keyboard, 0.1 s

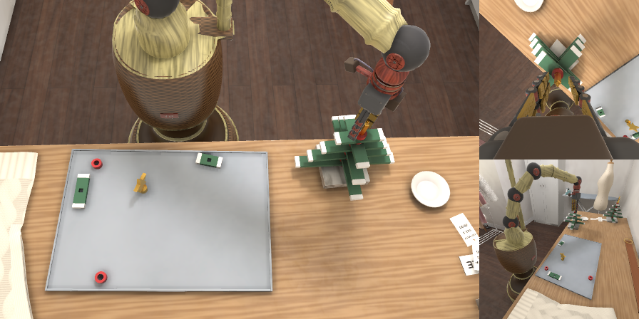R 324 858 504, 0 100 -1, -62 -1 -78, 43. Base. Camera 1080, 3 90 43, 100 -4 0

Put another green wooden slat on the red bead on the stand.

> a21 f1 s1
